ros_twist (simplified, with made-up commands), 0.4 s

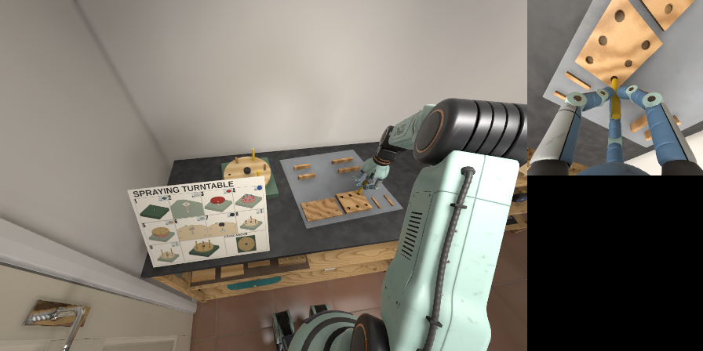R 467 -306 89, 2 -1 -100, 97 24 1, 6, tips 0 -10 146, 9 6 146, -10 6 146. Base. Camera 51 199 692, 66 -10 -74, -14 -99 0

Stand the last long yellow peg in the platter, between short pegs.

twist: {linear: {x: 0.042, y: 0.094, z: 0.175}, angular: {x: 0.00, y: 0.00, z: 0.00}}
gripper: {position: 0.000}
thumb: {thumb_x: 0.000, thumb_y: 0.000, thumb_z: 0.000}
index: {index_x: 0.000, index_y: 0.000, index_z: 0.000}
middle: {middle_x: 0.000, middle_y: 0.000, middle_z: 0.000}
cmd_vel: {linear: {x: 0.000, y: 0.000}, angular: {z: 0.000}}
